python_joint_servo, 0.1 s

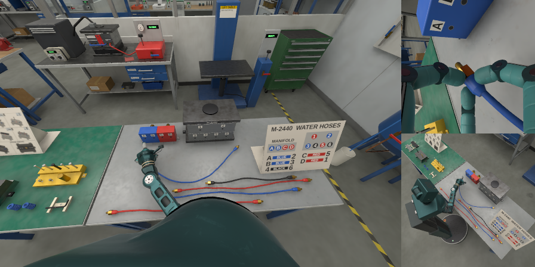R joints -57 6 86 83 21 108, 440 431 82, 59 58 -56, -56 -20 -80, 16, tips 0 -13 135, 15 9 136, -15 9 136. Torso joints 728. Base. Camera 104 16 767, 61 14 -78, 22 -98 0
arm.servo_j([-0.991, 0.113, 1.504, 1.444, 0.374, 1.881])
arm.gripper.move(0.016)
arm.move_thumb(0.000, -0.013, 0.135)
arm.move_index(0.015, 0.009, 0.136)
arm.move_middle(-0.015, 0.009, 0.136)
torso.move(0.728)
base.move(0.000, 0.000, 0.000)

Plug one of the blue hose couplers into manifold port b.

arm.servo_j([-0.990, 0.238, 1.363, 1.626, 0.591, 1.758])
arm.gripper.move(0.001)
arm.move_thumb(0.000, -0.014, 0.136)
arm.move_index(0.001, 0.005, 0.125)
arm.move_middle(0.000, 0.005, 0.126)
